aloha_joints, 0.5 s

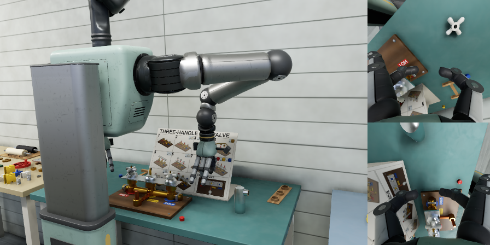R joints 99 57 -125 140 -68 -18 -12, 315 -256 137, 1 0 -100, -100 0 -1, 39, tips 0 -29 129, 23 100 131, 0 27 131, -23 103 129. L joints 94 61 -124 141 -66 -21 35, 287 253 121, -2 -4 -100, 64 76 -4, 38, tips 0 29 129, 23 -97 134, 0 -27 130, -23 -102 129. Torso joints 824. Base. Camera -732 -697 545, 88 45 -17, 45 -89 -4
[1.637, 1.065, -2.164, 2.469, -1.158, -0.359, 0.605, 0.30, 0.000, 0.029, 0.129, 0.023, -0.097, 0.134, 0.000, -0.027, 0.130, -0.023, -0.102, 0.129, 1.729, 1.003, -2.176, 2.445, -1.190, -0.307, -0.208, 0.31, 0.000, -0.029, 0.129, 0.023, 0.100, 0.131, 0.000, 0.027, 0.131, -0.023, 0.103, 0.129, 0.824, 0.000, 0.000, 0.000]

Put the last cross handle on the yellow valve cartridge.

[1.525, 1.415, -2.178, 2.330, -1.055, -0.395, 0.165, 0.30, 0.000, 0.029, 0.128, 0.023, -0.102, 0.129, 0.000, -0.027, 0.130, -0.023, -0.102, 0.129, 1.729, 1.003, -2.176, 2.442, -1.190, -0.305, -0.211, 0.31, 0.000, -0.030, 0.129, 0.023, 0.103, 0.128, 0.000, 0.027, 0.131, -0.023, 0.102, 0.130, 0.824, 0.000, 0.000, 0.000]
